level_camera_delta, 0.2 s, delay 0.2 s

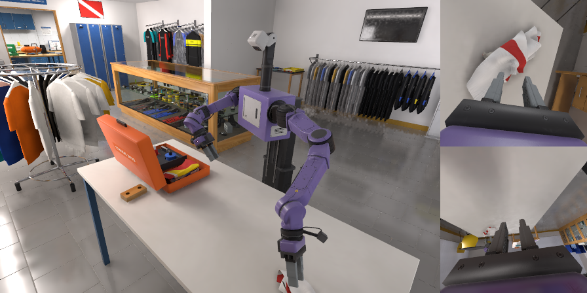R -18 559 1103, 52 76 -37, 58 0 82, 26. L 249 681 526, 8 87 -49, -59 -36 -72, 41. Base. Camera 776, 1 41 91, 100 -2 0

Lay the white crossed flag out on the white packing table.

R500500500500500500500 L503539478500501501496
